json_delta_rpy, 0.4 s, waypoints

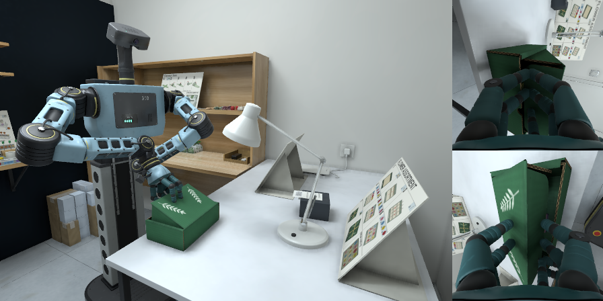R 407 -63 853, 54 13 -83, -81 -20 -56, 41, tips 19 -29 130, 19 28 130, -19 29 131, -19 -29 130. L 359 15 828, 87 21 -45, 44 10 89, 0, tips 19 6 131, 19 -3 129, -19 -2 129, -19 7 130. Base. Camera 1084 -568 1212, -63 75 -21, 77 64 1

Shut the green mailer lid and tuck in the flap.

{"right": {"position": {"x": -3.0, "y": -2.2, "z": -3.2}, "rotation": {"roll": -1.6, "pitch": 5.1, "yaw": -0.1}, "grip": 0.40, "thumb": {"thumb_x": 0.0, "thumb_y": -1.0, "thumb_z": 0.0}, "index": {"index_x": 0.0, "index_y": 2.6, "index_z": 0.0}, "middle": {"middle_x": 0.0, "middle_y": 2.4, "middle_z": 0.0}, "ring": {"ring_x": 0.0, "ring_y": -1.0, "ring_z": 0.0}}, "left": {"position": {"x": 1.1, "y": 0.7, "z": -1.7}, "rotation": {"roll": 0.0, "pitch": 0.2, "yaw": 0.0}, "thumb": {"thumb_x": 0.0, "thumb_y": -25.1, "thumb_z": -15.0}, "index": {"index_x": 0.0, "index_y": 30.1, "index_z": -21.0}, "middle": {"middle_x": 0.0, "middle_y": 29.4, "middle_z": -21.7}, "ring": {"ring_x": 0.0, "ring_y": -34.1, "ring_z": -23.0}}, "base": {"forward": 0.0, "left": 0.1, "turn_left": 0.0}}
